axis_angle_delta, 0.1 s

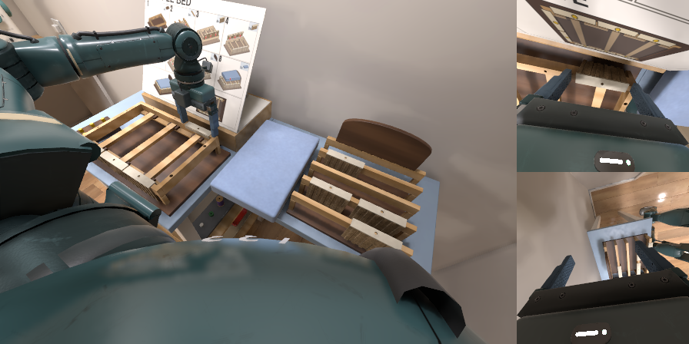R 548 -258 350, 0 0 -100, -100 0 0, 110. L 408 432 90, -10 0 -99, -2 -100 0, 107. Base. Head 31 52. Camera 94 39 467, 53 32 -78, 52 -85 0

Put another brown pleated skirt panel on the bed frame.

right position: 0.0 0.0 0.0
left position: 0.0 0.0 0.3
base: 0.0 0.0 0.0
